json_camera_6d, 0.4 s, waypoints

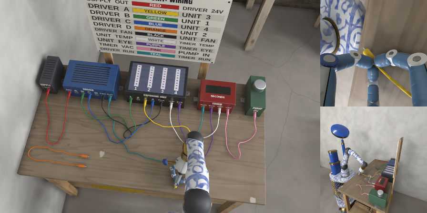R 78 342 1453, -25 82 52, 35 -42 83, 4, tips 0 -10 131, 10 4 132, -9 4 132. Base. Camera 1478, 0 -42 -91
{"arm": {"position": [0.078, 0.342, 1.453], "rotation": [-0.901, -0.393, 0.184, 0.355, -0.422, 0.834], "gripper": 0.004, "thumb": [0.000, -0.010, 0.131], "index": [0.010, 0.004, 0.132], "middle": [-0.009, 0.004, 0.132]}, "base": [0.000, 0.000, 0.000]}

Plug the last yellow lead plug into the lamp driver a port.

{"arm": {"position": [0.082, 0.322, 1.428], "rotation": [-0.901, -0.393, 0.184, 0.355, -0.423, 0.833], "gripper": 0.000, "thumb": [0.000, -0.007, 0.130], "index": [0.002, 0.001, 0.127], "middle": [-0.001, 0.001, 0.127]}, "base": [0.000, 0.000, 0.000]}
